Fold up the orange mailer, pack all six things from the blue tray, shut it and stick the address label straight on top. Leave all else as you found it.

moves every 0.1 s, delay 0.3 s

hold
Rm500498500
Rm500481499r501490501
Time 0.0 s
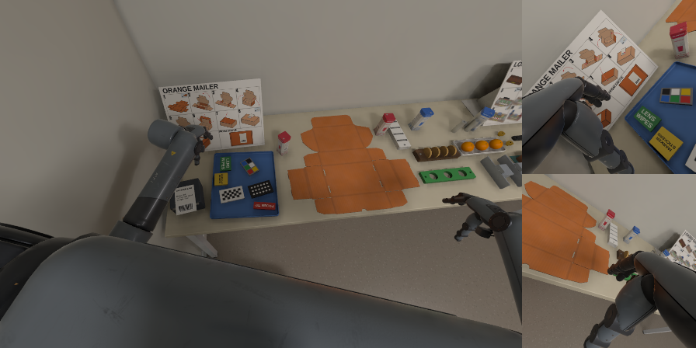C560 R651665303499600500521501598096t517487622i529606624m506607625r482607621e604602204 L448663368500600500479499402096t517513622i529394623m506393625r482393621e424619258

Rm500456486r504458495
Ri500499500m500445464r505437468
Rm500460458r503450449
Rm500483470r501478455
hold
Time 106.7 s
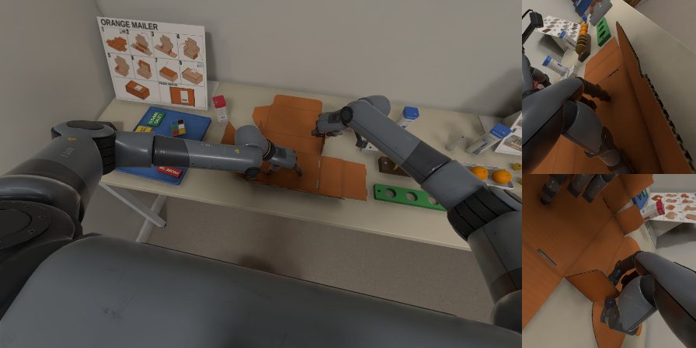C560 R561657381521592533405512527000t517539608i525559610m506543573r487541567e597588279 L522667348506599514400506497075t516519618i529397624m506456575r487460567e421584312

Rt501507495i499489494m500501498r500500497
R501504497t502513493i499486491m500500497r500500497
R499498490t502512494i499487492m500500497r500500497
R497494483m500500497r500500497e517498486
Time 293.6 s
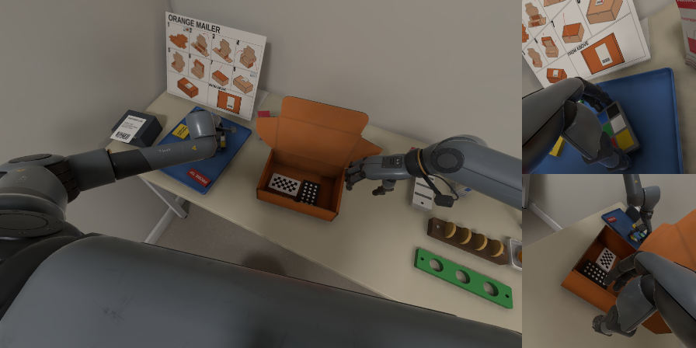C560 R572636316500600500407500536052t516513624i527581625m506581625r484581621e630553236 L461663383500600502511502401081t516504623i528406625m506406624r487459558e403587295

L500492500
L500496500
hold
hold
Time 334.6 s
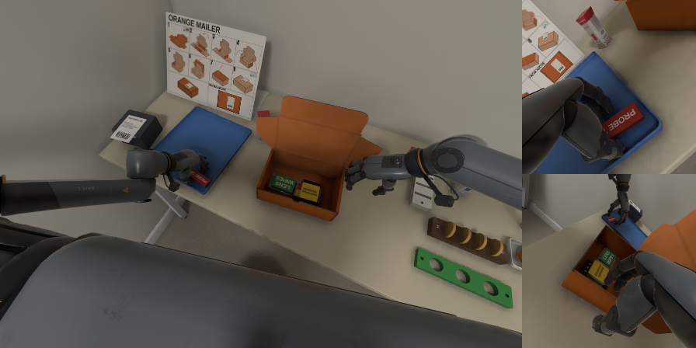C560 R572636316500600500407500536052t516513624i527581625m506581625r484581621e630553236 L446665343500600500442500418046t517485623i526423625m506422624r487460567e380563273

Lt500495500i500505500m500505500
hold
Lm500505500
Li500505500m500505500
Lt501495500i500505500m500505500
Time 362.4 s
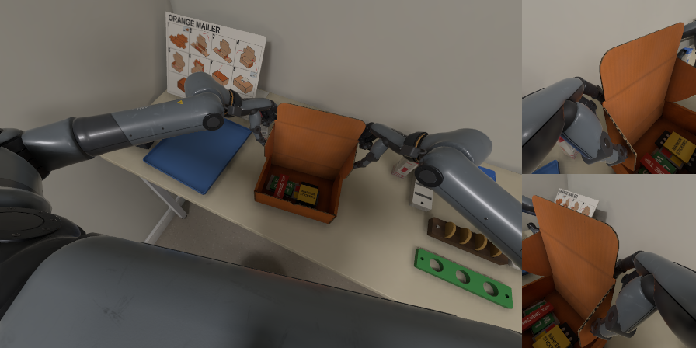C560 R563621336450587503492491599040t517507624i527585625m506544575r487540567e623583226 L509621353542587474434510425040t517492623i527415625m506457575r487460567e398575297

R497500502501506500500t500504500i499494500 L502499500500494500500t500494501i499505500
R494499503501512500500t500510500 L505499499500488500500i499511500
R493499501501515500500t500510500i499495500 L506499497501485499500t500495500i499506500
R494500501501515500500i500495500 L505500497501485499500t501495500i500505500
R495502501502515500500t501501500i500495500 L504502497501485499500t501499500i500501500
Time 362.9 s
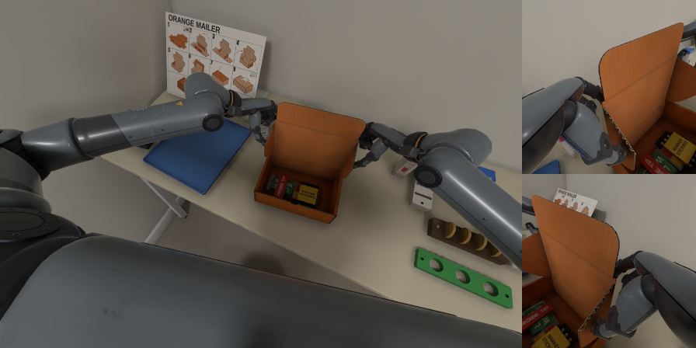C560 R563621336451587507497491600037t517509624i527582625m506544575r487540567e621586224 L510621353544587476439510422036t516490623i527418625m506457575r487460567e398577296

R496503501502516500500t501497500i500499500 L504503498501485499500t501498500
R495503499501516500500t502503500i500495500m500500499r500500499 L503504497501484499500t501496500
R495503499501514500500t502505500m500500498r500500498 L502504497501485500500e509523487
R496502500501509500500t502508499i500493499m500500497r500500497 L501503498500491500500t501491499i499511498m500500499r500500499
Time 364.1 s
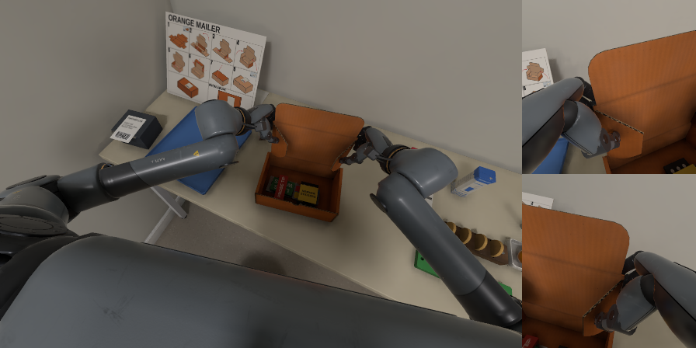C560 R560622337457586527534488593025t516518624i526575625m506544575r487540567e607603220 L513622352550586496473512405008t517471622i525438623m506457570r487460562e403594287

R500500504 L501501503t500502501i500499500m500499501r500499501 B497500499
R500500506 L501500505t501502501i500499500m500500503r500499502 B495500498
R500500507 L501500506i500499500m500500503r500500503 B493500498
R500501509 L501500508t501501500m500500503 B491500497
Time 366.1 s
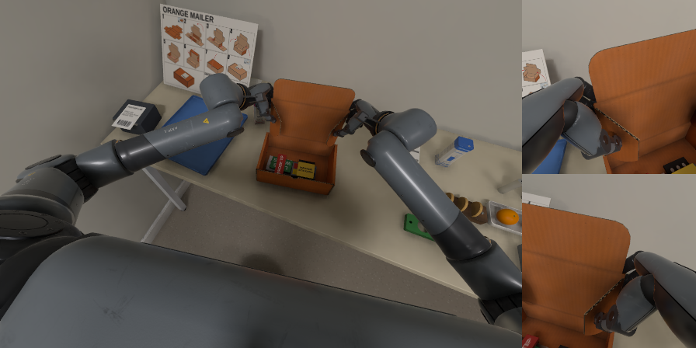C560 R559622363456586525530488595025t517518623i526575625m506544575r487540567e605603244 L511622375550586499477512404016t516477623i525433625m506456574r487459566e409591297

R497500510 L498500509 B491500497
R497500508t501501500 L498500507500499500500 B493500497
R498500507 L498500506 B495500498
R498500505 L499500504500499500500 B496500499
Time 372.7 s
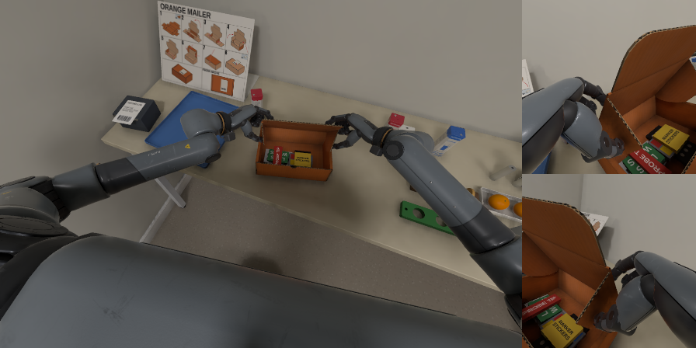C560 R557636361445581518481466592028t517518624i527581625m506544574r487540566e612597244 L503636367559581503457534416029t517483623i527418624m506457574r487460566e400591286

Rt501509498i499490498m500500497r500500497 Lt501490498i499512498m500500497r500500497
Rt501503500i500496500m500500497r500500497 L500501500t500496500i500505500m500500497r500500497
R500500499t500498502i500501501m500500497 Lt499501502i500501501m500500497
R500500498t500497502i500503502m500500497r500500497 Lt499501502i500500501m500500497r500500497
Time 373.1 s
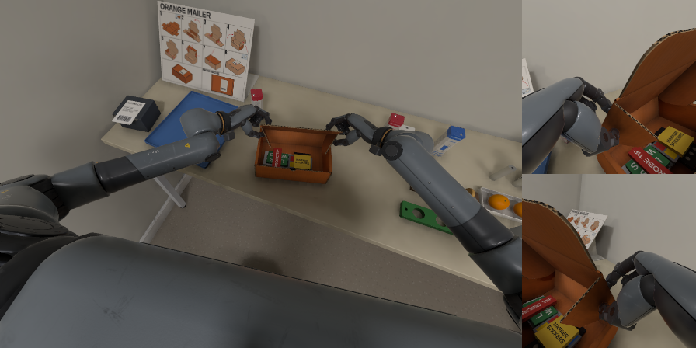C560 R557636361445581518482467592000t517537620i525563622m506544571r487540563e612597244 L503635367559581503457534416000t518463620i525436622m506457571r487459563e399591286

R499500499t500496502m500500497r500501498 Lt499501501i500499501m500500497
Rt500498501m500500499 Lm500499498r500499498
Rm500500501r500501501 Li500499500m500499500r500499500
Rm500500503r500500502 Lt500501500i500499500m500500502r500500502
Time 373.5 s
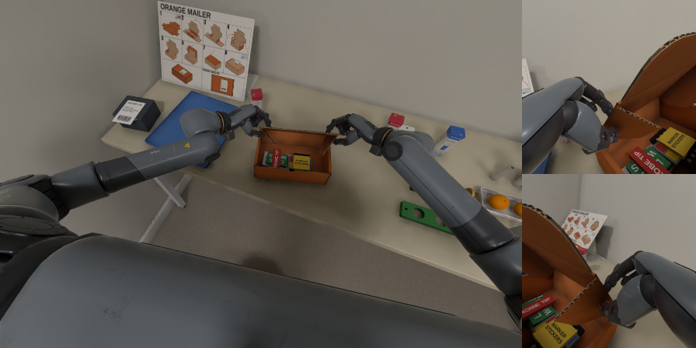C560 R558636360445581518482467592004t517534622i525566624m506544567r487540560e612597243 L503635367559581503457534416003t516466622i525435624m506457567r487459560e400591286

Rm500500503r500500503 Lm500500503r500500503
Rt500499500m500500503r500499503 Lt501502501m500500504r500500503
Ri500501500m500500503r500500503 Li500500501r500500503
Rr500500502 Li500499501m500500503
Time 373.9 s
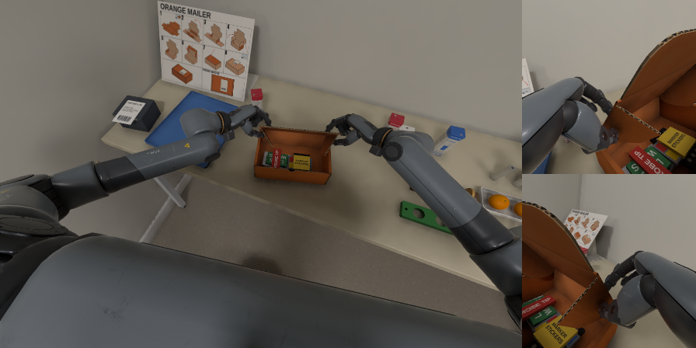C560 R557636360445581518482467592006t517533623i525567624m506544569r487541560e612597243 L503636367559581503457534416006t516467622i525433624m506456567r487459560e400591286

Rm500500502r500500502 Lr500501502
Rt501499501 Lm500500502
R500501500500499500500 Lr500500501
R500504499499493500500m500500501 L499504497499507501500r500500501
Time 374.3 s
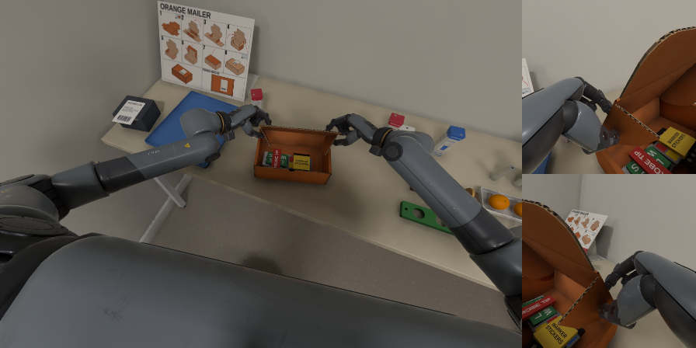C560 R557636360445581518482467592007t516532623i525568625m506544572r487541564e612597243 L503636367559581503457534416008t516469623i525432625m506456572r487459563e400591286

R499508499499486500500r500500501 L496509495499514501500
R498508499497485499500e502490519 L493510497497513503500m500500501r500500501
R498507499495488498500 L494510497494510505500
R498506497493490496500 L495509496492508507500
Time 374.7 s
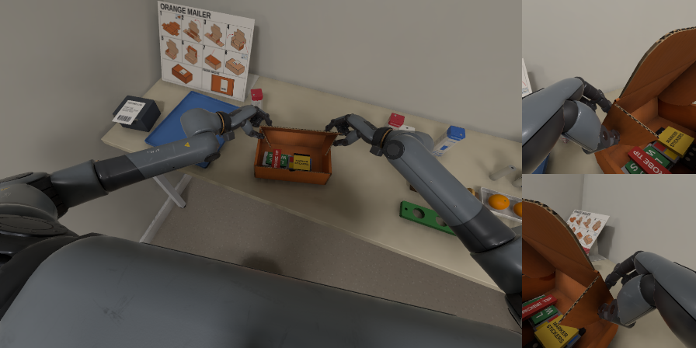C560 R557637360444581514475467591009t517531624i525568625m506544573r487541565e612595247 L503636366559581498451533419009t516469624i526431625m506456573r487460565e398581293

R498507495490492494500 L495509495491506510500e525442537
R499508495486495492500 L496510495489504512500e529452529
R499509496484497491500e499492511 L498511494487502513500e535457527
R498509497484499491500i500499500e498488518 L499510495487500513500
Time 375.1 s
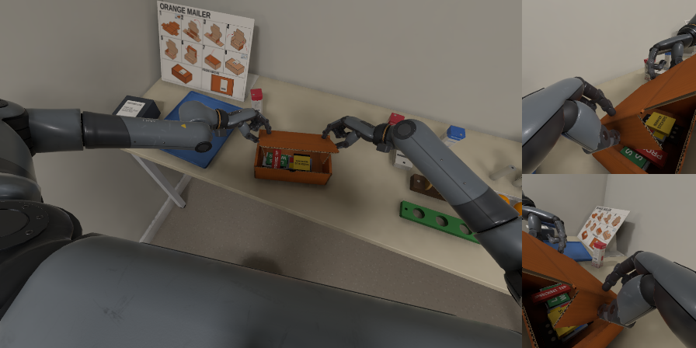C560 R556640358446584497458476588010t517530624i525568625m506544573r487541566e612592254 L501640364552584483438524425010t516469624i526430625m506456574r487460565e403555309

R498511496484501491500 L499512495487499513500
R499508497487502491500 L500509497490499512500
R499505498493501495500t500489500i500505500 Lt501506500m500500501r500500501
Rt500492500i500501500m500500502r500500501 L499501499498500503500t500511500i500498499
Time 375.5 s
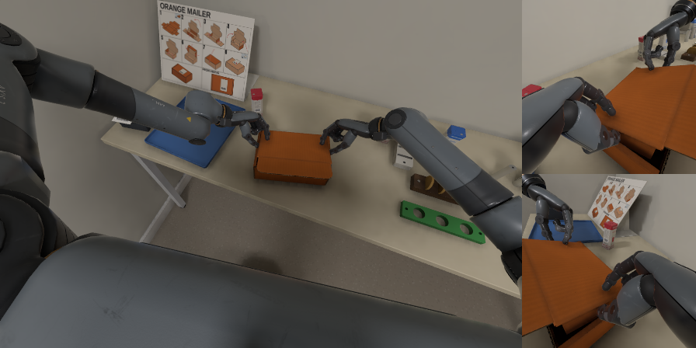C560 R556644355457587476454501589011t516529624i526569625m506544573r487541566e612587262 L500643362537587467435499424010t516469624i526429626m506456574r487460565e419539320

Rt500490499i501506500 Lt500512500i501493499
Rt500495500m500500501 Li501493500
Ri501506501 L500501500i500494500
Li500496500
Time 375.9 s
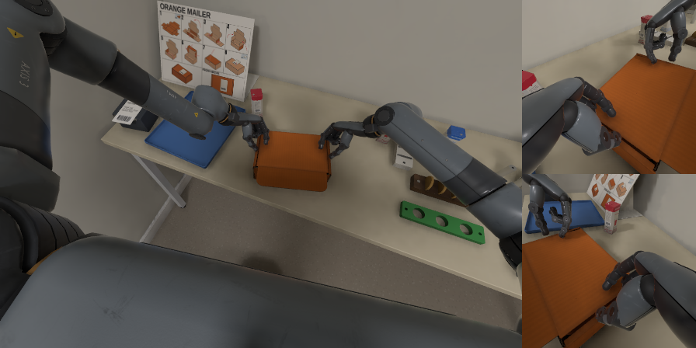C560 R556645354462587469455512589018t517522624i526570625m506543575r487541566e611586264 L500645361530587461436488424017t517476624i526430625m506456575r487460566e427534322

hold
Ri500502500 Li500498501
L500498500t500504500i500495501
L500486500t500510500i501488500
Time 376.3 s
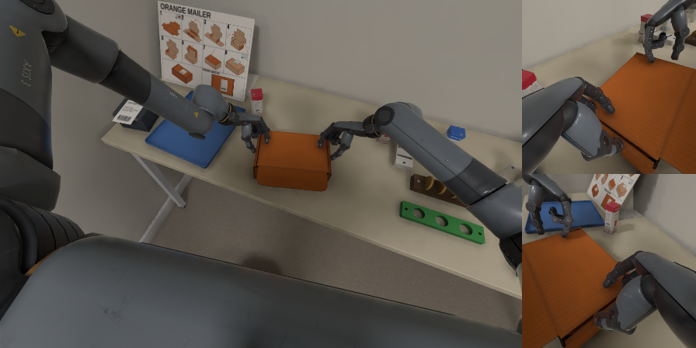C560 R556645354462587469455512589025t517518624i526575625m506544575r487541567e611586264 L500645361530587461436488424025t517482624i526424624m506456575r487460566e427534322

Ri500501500 L500472500t500514500i501485499
L500465500t500517500i501486500
Ri500501500 L500468499t500517500i501487500
L500480500t500517498i501490500
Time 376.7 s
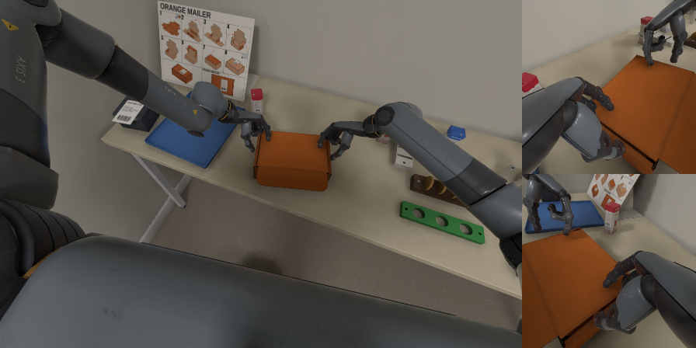C560 R556645354462587469455512589025t517518624i526575625m506544575r487541567e611586263 L500639361530587461436488424040t517490624i527413625m506456575r487460566e427529321

L500493500i501492499
Ri500499500 Li501495499
hold
hold
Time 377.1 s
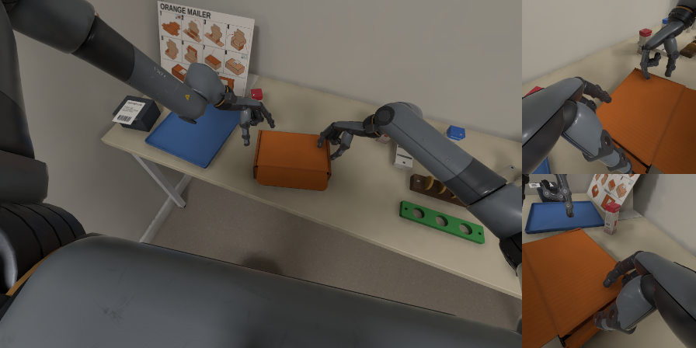C560 R556645355462587469455512589025t517518624i526576625m506544575r487541567e611586264 L499630361530587461436488424068t516511622i529397624m506456575r487460566e428520319

L501500500
Ri500499500 L503501500
L507502498501501500500
L512503497502502501500
L517504495502503502500
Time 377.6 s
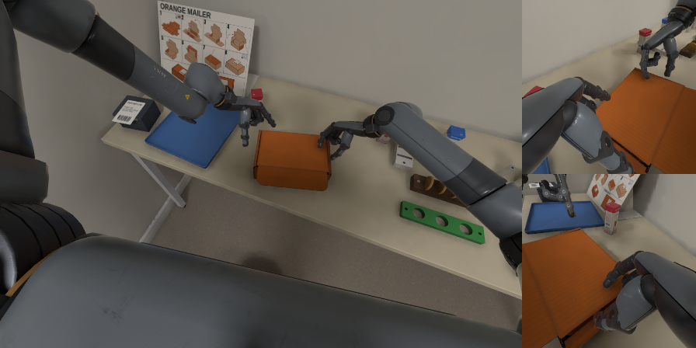C560 R556645355462587469455512589025t517518624i526575625m506544575r487541567e611586264 L500630361530587461436488424071t516513622i529394624m506456575r487460566e428521319

Ri500499500 L523505493503503502500
L529504493505503502500
L533503493506504502500
Ri500498500 L536500494507504501500
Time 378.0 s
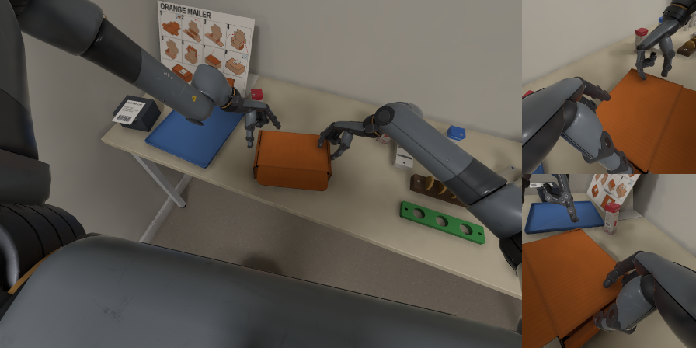C560 R556645355462587469455512589025t517518624i526575625m506544575r487541567e611586264 L506632359527589462433489426071t516513622i529395624m506456575r487460566e430523320

L539496497509503501500
L539492500512502501500
L540489503514503501500
L539486507515503501500e507530505
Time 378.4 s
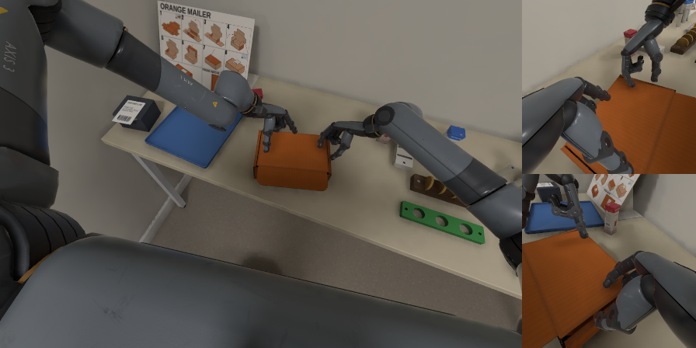C560 R556645355462587469455512589025t517518624i526575625m506544575r487541567e611586264 L520633357522592469430493429071t516513622i529395624m506456575r487460566e430533323

L537484512515502502500e507537504
L532483516515501503500e508540502
L525484518515501505500e510542500
L517483522513500506500e510544497
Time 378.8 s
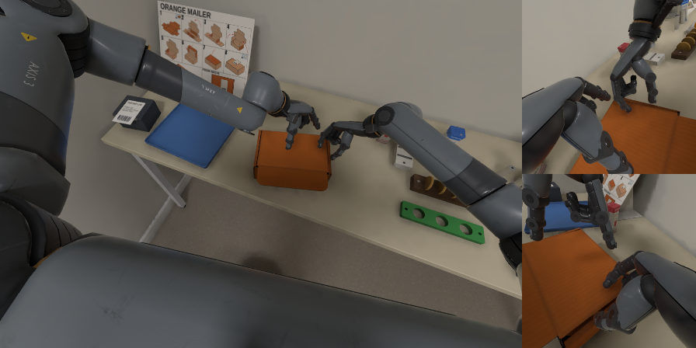C560 R556646354462587469455512589024t517518624i526574625m506544575r487541567e611587264 L537628359519597488427506432071t516513622i529395624m506456575r487460566e433546325

L506488522509499508500e509544494
L496491522506498509500e509541492
L487496521502497510500e509540490
L479502518499497510500e508538488
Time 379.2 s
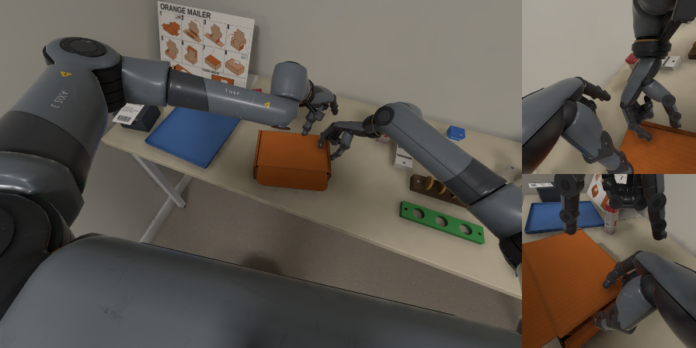C560 R556645355462587469455512589024t517518624i526574625m506544575r487541567e611586264 L546621369511599506425512434071t516513622i529395624m506456575r487460566e437563324

L473507515496497510500e507534487
R500500500 L469510511494497510500e507531486
L467514507492498509500e506528486
L468516504491499508500e505524486
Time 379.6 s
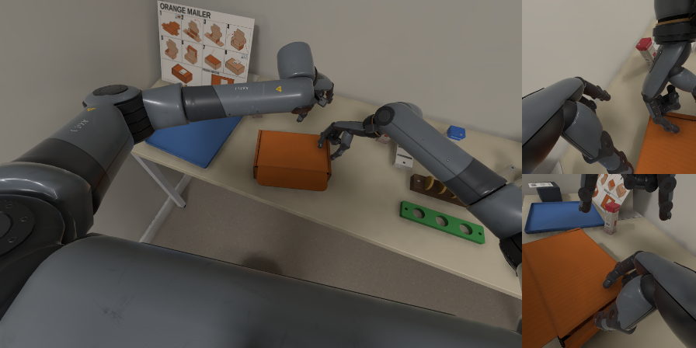C560 R556645354462587469455512589024t517518624i526574625m506544575r487541567e611586264 L538620377496600508427502432071t516513622i529395624m506456575r487460566e440579319

L470516501490500507500e505520487
L474515498491500505500e504516489
L478513497492501504500e502513491
L483510497494501503500e502509494
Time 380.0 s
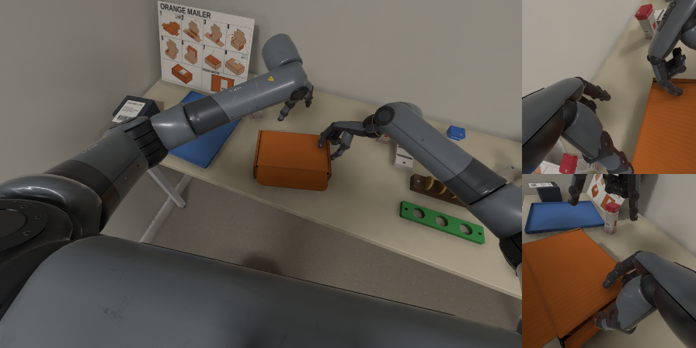C560 R556645355462587469455512589024t517518624i526574625m506544575r487541567e611586264 L524626379484599495429485431071t516513622i529395624m506456575r487460566e442590313

L491506498496500502500e502506496
L496502499
Ri500500499
L500500500
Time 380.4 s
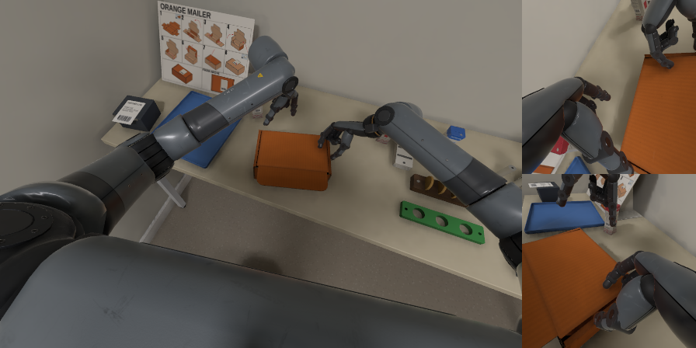C560 R556645355462587469455512589024t517518624i526574625m506544575r487541567e611586264 L515631377479597484429474434071t516513622i529395624m506456575r487460566e443594310

hold
hold
Ri500500501
L501501500
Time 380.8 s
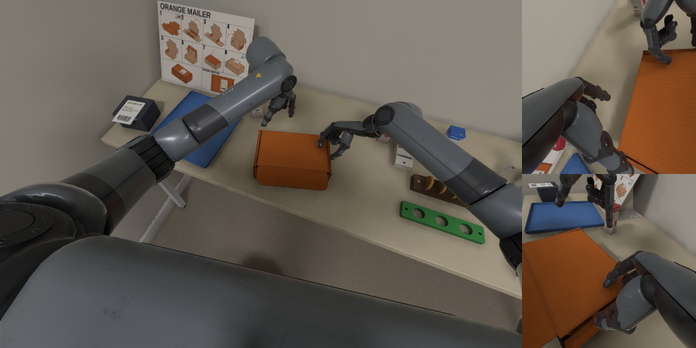C560 R556645355462587469455512589024t517518624i526574624m506544575r487541567e611586264 L515632377479596483430473434071t516513622i529395624m506456575r487460566e443594310

L500510500
L500520499
L500526498
L501526499
L500526499
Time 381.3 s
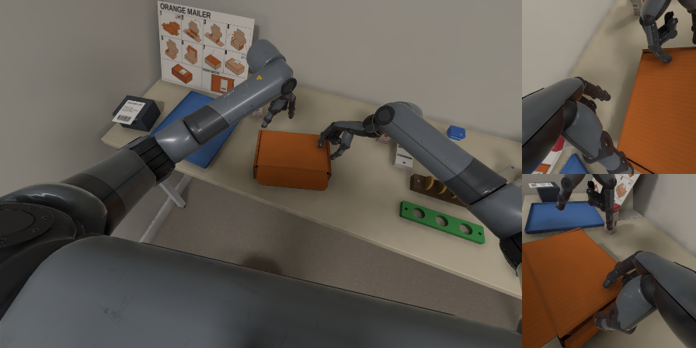C560 R556645355462587469455512589024t517518624i526574625m506544575r487541567e611586264 L515636377478596483430473434071t516513622i529395624m506456575r487460566e443595309

L500524498
L499517494501500500500
L499509491
Ri500501500 L499503493
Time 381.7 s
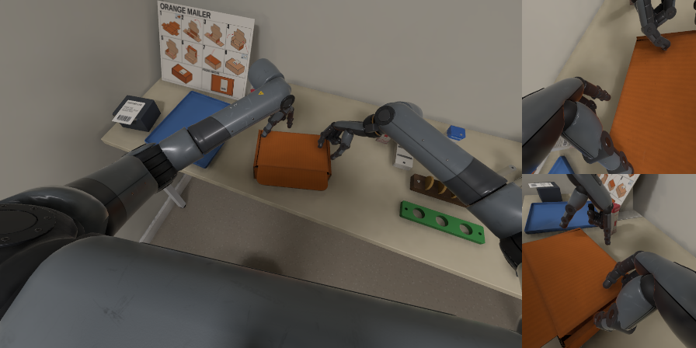C560 R556645355462587469455512589024t517518624i526574625m506544575r487541567e611586264 L515647377478596483430473434071t516513622i529395624m506456575r487460566e444598307

hold
hold
hold
hold
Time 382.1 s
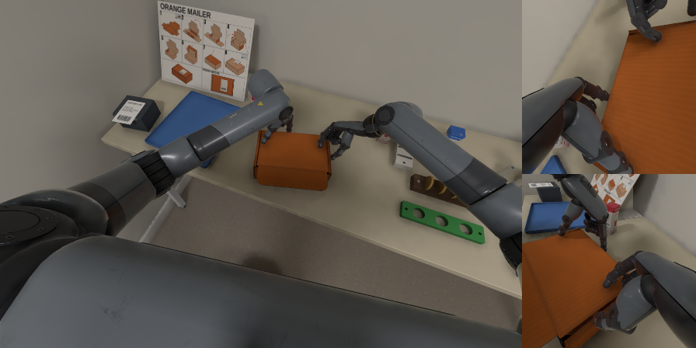C560 R556645355462587469455512589024t517518624i526574625m506544575r487541567e611586264 L515649374479596484430474434071t516513622i529395624m506456575r487460566e443600305

R499481499
R498464497501498499500
R494466492503494498500
R489480485505490497500
R486491481507488496500 Lt501499500
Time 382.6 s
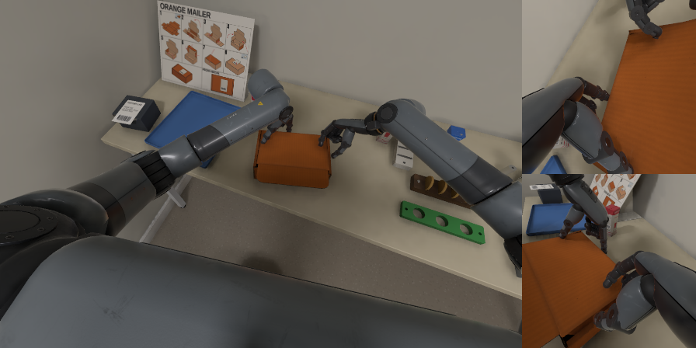C560 R556638354463587469454512588025t517518624i526575625m506544575r487541567e613584263 L514649374478596484430473434072t516513622i529395624m506456575r487460566e443600305

R485497478508486496500
R485499476508485496500
R485499477509485496500
R485499477509485496500
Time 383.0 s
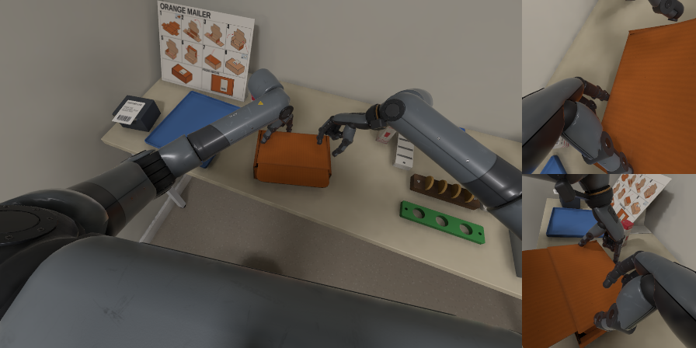C560 R551633346473592473440506580025t517518624i526575625m506544575r487541567e616582259 L515649374478596484430473434072t517513621i529395624m506456575r487460566e443600305

R485499477509485495500
R484499476508485495500 Lt501499500
R485500476508485496500
R485499477508485496500e504495495 Lt502498500
